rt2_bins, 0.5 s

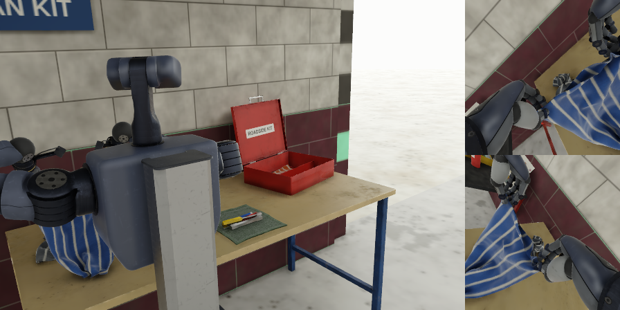R 511 22 280, 6 5 -100, 82 57 8, 0, tips 16 48 121, 23 58 126, 4 53 124, -12 50 121, -28 53 109. L 507 219 282, 9 -1 -100, -99 13 -9, 0, tips 16 -43 122, 21 -58 125, 4 -56 124, -12 -52 121, -27 -54 110. Base. Camera -813 329 697, 80 -54 -25, -56 -82 -4

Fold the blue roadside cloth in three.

0 128 128 128 128 128 128 255 128 128 128 128 128 128 128 128 128 128 128 128 128 128 128 128 128 128 128 128 128 255 128 128 128 128 128 128 128 128 128 128 128 128 128 128 128 128 128 128
